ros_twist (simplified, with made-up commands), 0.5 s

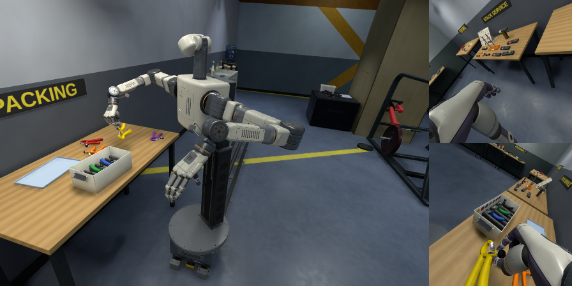R 398 -413 197, -19 12 -97, 68 73 -4, 4, tips 16 32 125, 16 59 126, 7 44 63, -10 43 57, -22 42 52. L 400 480 303, 0 1 -100, -100 -8 0, 96, tips 15 12 123, 21 -106 124, 4 -106 125, -13 -107 122, -28 -104 102. Base. Camera 688 1000 767, -55 -71 -44, -81 58 7

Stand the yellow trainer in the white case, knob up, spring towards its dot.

right_twist: {linear: {x: 0.052, y: 0.090, z: 0.023}, angular: {x: -0.09, y: -0.12, z: 0.71}}
right_gripper: {position: 0.000}
right_thumb: {thumb_x: 0.000, thumb_y: 0.000, thumb_z: 0.000}
right_index: {index_x: 0.000, index_y: 0.000, index_z: 0.000}
right_middle: {middle_x: 0.000, middle_y: 0.000, middle_z: 0.000}
right_ring: {ring_x: 0.000, ring_y: 0.000, ring_z: 0.000}
right_little: {little_x: 0.000, little_y: 0.000, little_z: 0.000}
left_twist: {linear: {x: 0.000, y: 0.000, z: 0.000}, angular: {x: 0.00, y: 0.00, z: 0.00}}
left_gripper: {position: 0.096}
left_thumb: {thumb_x: 0.000, thumb_y: 0.000, thumb_z: 0.000}
left_index: {index_x: 0.000, index_y: 0.000, index_z: 0.000}
left_middle: {middle_x: 0.000, middle_y: 0.000, middle_z: 0.000}
left_ring: {ring_x: 0.000, ring_y: 0.000, ring_z: 0.000}
left_little: {little_x: 0.000, little_y: 0.000, little_z: 0.000}
cmd_vel: {linear: {x: 0.000, y: 0.000}, angular: {z: 0.000}}
